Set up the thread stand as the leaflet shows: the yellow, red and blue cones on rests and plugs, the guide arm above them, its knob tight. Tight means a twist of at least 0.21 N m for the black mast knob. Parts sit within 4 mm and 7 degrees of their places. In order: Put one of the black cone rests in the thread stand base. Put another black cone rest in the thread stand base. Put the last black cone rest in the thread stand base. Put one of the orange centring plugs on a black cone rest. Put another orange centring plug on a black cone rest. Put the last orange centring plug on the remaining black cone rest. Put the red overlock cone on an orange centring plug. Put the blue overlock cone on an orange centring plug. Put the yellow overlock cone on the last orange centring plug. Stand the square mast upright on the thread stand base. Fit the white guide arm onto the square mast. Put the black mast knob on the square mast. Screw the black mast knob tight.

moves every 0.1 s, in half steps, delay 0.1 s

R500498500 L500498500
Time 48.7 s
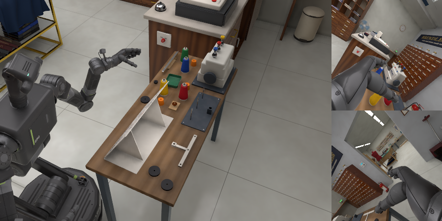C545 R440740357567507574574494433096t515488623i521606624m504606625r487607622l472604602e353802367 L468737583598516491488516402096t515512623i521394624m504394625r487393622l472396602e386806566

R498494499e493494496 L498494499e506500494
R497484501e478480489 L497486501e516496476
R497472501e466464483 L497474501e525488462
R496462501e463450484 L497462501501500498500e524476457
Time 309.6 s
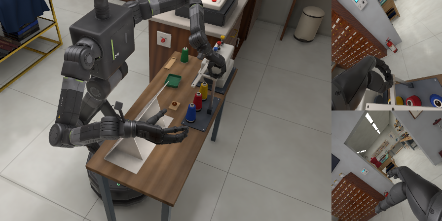C545 R513688423579507560561494421096t515488623i521606624m504606625r487607622l472604602e403734442 L572737550504600501402504517020t517471624i524437625m506437625r490459557l478459552e539669631

L504500501500538500500t498477492i498512496m500511495r500498499
L502500501500538500500
L499500502500538500500
L499498504498538499500
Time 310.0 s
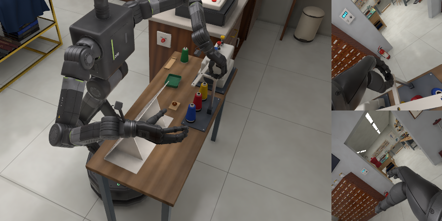C545 R513688423579507560561494421096t515488623i521606624m504606625r487607622l472604602e403734442 L573737549504600500411504545019t518471624i523436625m505438625r490457556l478458551e537670638

L499498504498538499500t496478492
L499500504500538500500e490494518
L497500501500538500500
L499500502500538500500t494478492
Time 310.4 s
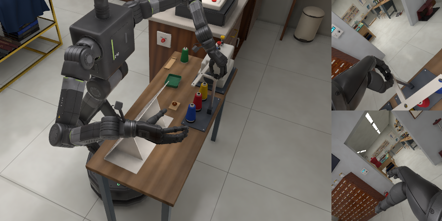C545 R513688424579507560561494421096t515488623i521606624m504606625r487607622l472604602e403734442 L573737550504600499426504567019t519470624i523435625m505438625r490457556l478458551e535670642

L497500501499538502500
L499500502500538500500t492479492
L499498502500536500500
L497498501498524499500
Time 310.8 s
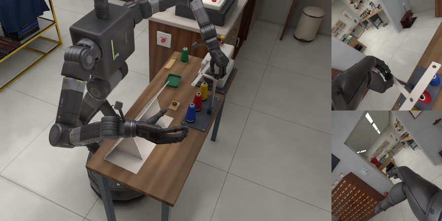C545 R513688423579507560561494421096t515488623i521606624m504606625r487607622l472604602e403734442 L573737550503600498442503582019t519471624i523435625m505438625r490457556l478458551e534670643

L497498501498512499500t491479493m501510496
hold
Lt490479492
hold
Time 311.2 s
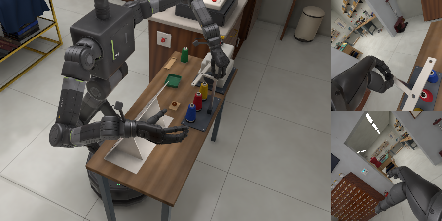C545 R513688424579507560561494421096t515488623i521606624m504606625r487607622l472604602e403734442 L573737550503600497451504587019t519471624i523435625m506438625r490457556l478458551e534670644

Lt494489497i500507498m500505498
Lt501500500i500501500m500501500
Lt500501500i500499500m500499500
Lt499501500i500498500m500498500
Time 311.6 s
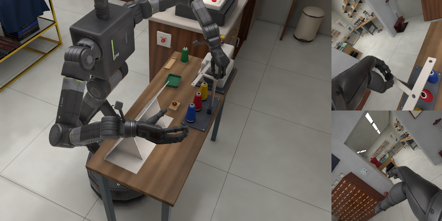C545 R513688423579507560561494421096t515488623i521606624m504606625r487607622l472604602e403734442 L573737549503600497451504587021t521472624i523434626m505438625r490457556l478458551e534670644

Lt498502500i500498500m500497500
Lt498502500i500498500m500497500
Lt497508500i500492500m500489500r500500503l500501503
Lt497507500i500494500r500501504
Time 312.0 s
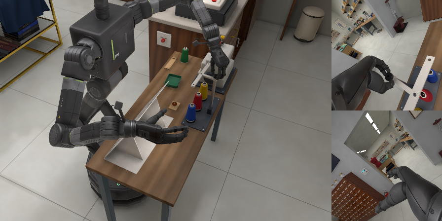C545 R513688423579507560561494421096t515488623i521606624m504606625r487607622l472604602e403734442 L573737549503600497452504587027t519475624i523432626m505434625r490457556l478458551e534670644

Lt497505500m501493500r500502507l501502506
Ll500501503
Lr499500503l500500503
Lt499500500r500500502l500500502
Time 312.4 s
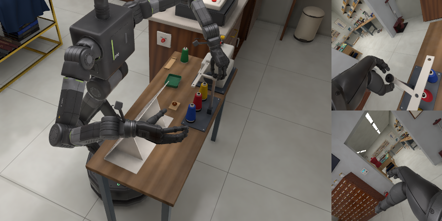C545 R513688423579507560561494421096t515488623i521606624m504606625r487607622l472604602e403734442 L573737549503600497452504587040t516481624i523426626m506426625r490459563l478460557e534670644

Li501500500r500500502
hold
Lr500501501l501500501
Lr500501501
hold
Ll500501501
hold
L499494502t500502500i500497500m500498500
L499472502t500508500i500492500m500492500
L497448501500498500500t500508500i500491500m500492500
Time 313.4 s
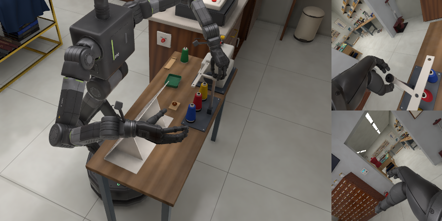C545 R513688423579507560561494421096t515488623i521606624m504606625r487607622l472604602e403734442 L573737549503600497452504587041t515481624i524426626m506425625r490460566l479461560e534670644

L489446494499494497500
L481462488499490496500
L470484488500486494500e499482497
L459496495498482493500e496484501
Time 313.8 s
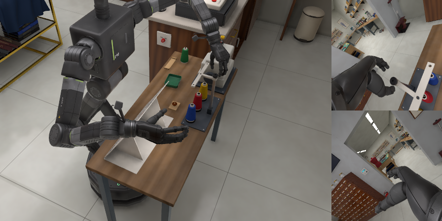C545 R513688424579507560561494421096t515488623i521606624m504606625r487607622l472604602e403734442 L571728548505600497448506585057t515489624i524417626m506417626r490460566l479461560e533666644

L452494512495478488500e488492519
L450486530495474484500e481504534
L455472542492474479500
L460468546493474477500
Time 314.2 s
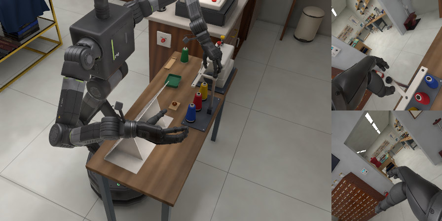C545 R513688423579507560561494421096t515488623i521606624m504606625r487607622l472604602e403734442 L563727550514599496437512577057t515489624i524417626m506417626r490460566l479461560e531665648

L473464538494480479500
L486466525497486484500
L496478513
L499492504501496498500
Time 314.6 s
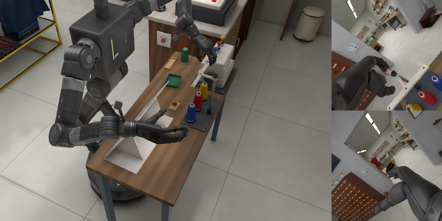C545 R512688424579507560561494421096t515488623i521606624m504606625r487607622l472604602e403734442 L558720557529596494429525566057t515489624i524417626m506417626r490460566l479461560e526667655

hold
hold
hold
hold
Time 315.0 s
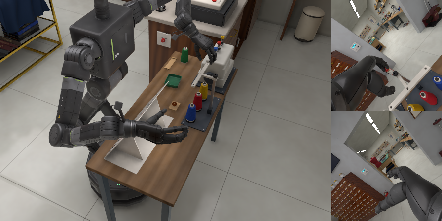C545 R513688423579507560561494421096t515488623i521606624m504606625r487607622l472604602e403734442 L557719557530595495428526565057t515489624i524417626m506417626r490460566l479461560e526667655

L499498502
hold
hold
hold
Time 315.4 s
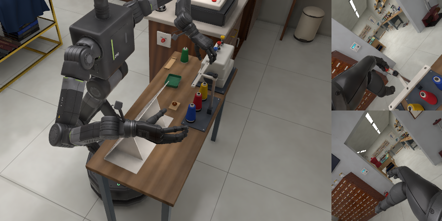C545 R512688424579507560561494421096t515488623i521606624m504606625r487607622l472604602e403734442 L557719558530595495428526565057t515489624i524417626m506417626r490460566l479461560e526667655

hold
hold
hold
hold
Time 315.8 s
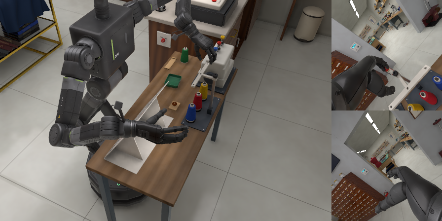C545 R512688424579507560561494421096t515488623i521606624m504606625r487607622l472604602e403734442 L557719558530595495428525565057t515489624i524417626m506417626r490460566l479461560e526667655

done
